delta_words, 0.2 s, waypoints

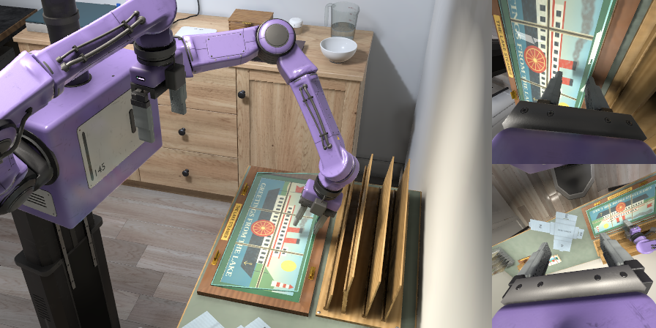R -155 564 902, 0 100 0, 45 0 89, 94. L 148 1026 1133, -31 95 8, 92 32 -24, 44. Base. Camera 1068, -1 59 81, 100 1 0

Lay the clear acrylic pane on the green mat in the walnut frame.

R left 1 L right 7 down 13 near 2 tipaway 0 close 1 B500500500
